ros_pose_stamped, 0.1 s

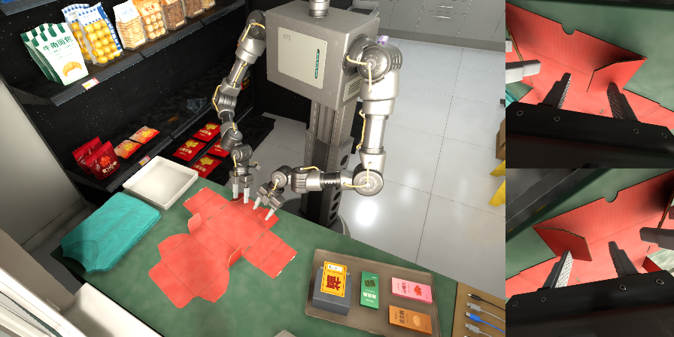R 419 -63 51, 35 27 -90, -8 96 26, 60. L 407 62 51, 39 -21 -90, -9 96 -26, 60. Base. Camera 931 678 1073, -45 -57 -69, -74 67 -6
right_pose: {position: {x: 0.4191, y: -0.0626, z: 0.0505}, orientation: {x: -0.018, y: 0.974, z: 0.134, w: 0.182}}
right_gripper: {position: 0.0596}
left_pose: {position: {x: 0.4067, y: 0.0616, z: 0.0508}, orientation: {x: -0.068, y: 0.971, z: -0.120, w: 0.193}}
left_gripper: {position: 0.0595}
base: {forward: 0.0000, left: 0.0000, turn_left: 0.000}

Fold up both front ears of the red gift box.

right_pose: {position: {x: 0.4176, y: -0.0472, z: 0.0337}, orientation: {x: -0.018, y: 0.974, z: 0.135, w: 0.183}}
left_pose: {position: {x: 0.4075, y: 0.0464, z: 0.0339}, orientation: {x: -0.068, y: 0.971, z: -0.121, w: 0.194}}
